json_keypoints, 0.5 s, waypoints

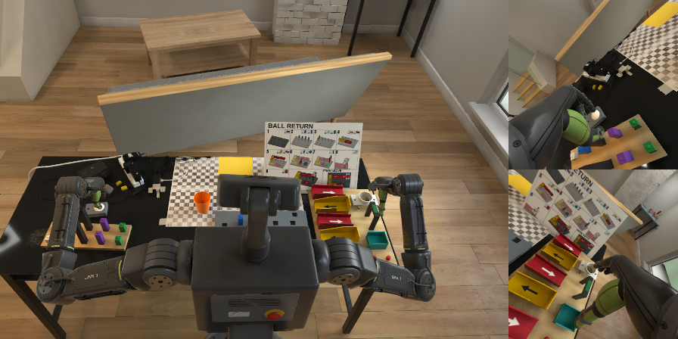R 402 -472 223, -2 0 -100, 100 1 -2, 96, tips 15 -12 123, 21 106 124, 4 106 125, -13 107 122, -28 104 102. L 439 521 177, 2 0 -100, -100 3 -2, 19, tips 15 -23 124, 15 -71 125, 7 -43 74, -10 -40 66, -21 -40 59. Base. Camera -448 56 1247, 70 -6 -71, -4 -100 5
{"right": {"points": [404.5, -472.3, 342.8, 344.5, -472.4, 223.8, 460.5, -471.5, 221.8], "thumb": [15.0, -12.1, 123.0], "index": [21.1, 105.7, 124.2], "middle": [4.0, 106.4, 125.3], "ring": [-12.5, 106.8, 121.6], "little": [-28.2, 104.4, 102.2]}, "left": {"points": [437.4, 520.8, 297.2, 420.1, 521.5, 176.9, 458.8, 520.2, 177.6], "thumb": [15.4, -23.1, 124.1], "index": [14.8, -70.8, 125.4], "middle": [6.6, -43.1, 73.8], "ring": [-9.5, -40.3, 65.8], "little": [-20.9, -39.6, 59.0]}, "base": [0.0, 0.0, 0.000]}

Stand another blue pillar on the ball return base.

{"right": {"points": [404.8, -472.7, 342.5, 344.7, -472.8, 223.5, 460.7, -471.9, 221.5], "thumb": [14.9, -12.0, 123.1], "index": [21.1, 105.6, 124.3], "middle": [3.9, 106.3, 125.3], "ring": [-12.6, 106.7, 121.6], "little": [-28.2, 104.3, 102.2]}, "left": {"points": [430.2, 644.5, 289.9, 416.9, 647.1, 169.1, 455.7, 647.6, 171.1], "thumb": [15.3, -23.2, 124.1], "index": [14.7, -70.4, 125.4], "middle": [6.6, -43.2, 73.9], "ring": [-9.6, -40.3, 65.9], "little": [-21.5, -39.5, 58.4]}, "base": [0.1, 0.1, 0.000]}
